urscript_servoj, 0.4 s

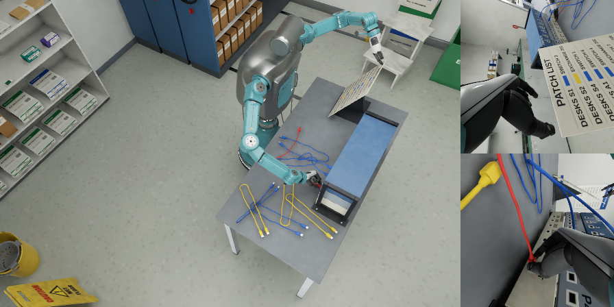R joints 58 65 -71 71 141 -39 -141, 579 -402 851, 71 0 -70, 0 100 0, 1, tips 17 36 124, 16 60 125, 7 45 62. L joints 91 66 -51 107 84 -76 -33, 539 326 1181, 50 27 -82, -48 88 0, 46, tips 15 -5 124, 15 -88 126, 6 -44 74. Torso joints 295. Base. Camera 739 -1249 2526, -36 39 -85, 82 57 -9
servoj([1.0146, 1.1332, -1.2318, 1.2420, 2.4686, -0.6747, -2.4543]) # right
rq_move(252) # right
set_thumb([0.017, 0.036, 0.124]) # right
set_index([0.016, 0.060, 0.125]) # right
set_middle([0.007, 0.045, 0.062]) # right
servoj([1.5962, 1.1507, -0.8848, 1.8709, 1.4655, -1.3228, -0.5734]) # left
rq_move(133) # left
set_thumb([0.015, -0.005, 0.124]) # left
set_index([0.015, -0.088, 0.126]) # left
set_middle([0.006, -0.044, 0.074]) # left
set_torso([0.295])
set_base([0.000, 0.000, 0.0000])

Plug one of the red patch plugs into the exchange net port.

servoj([1.0309, 1.0986, -1.2279, 1.1880, 2.4556, -0.6991, -2.4525]) # right
rq_move(255) # right
set_thumb([0.020, 0.063, 0.112]) # right
set_index([0.021, 0.032, 0.112]) # right
servoj([1.5961, 1.1487, -0.8856, 1.8683, 1.4646, -1.3227, -0.5743]) # left
rq_move(134) # left
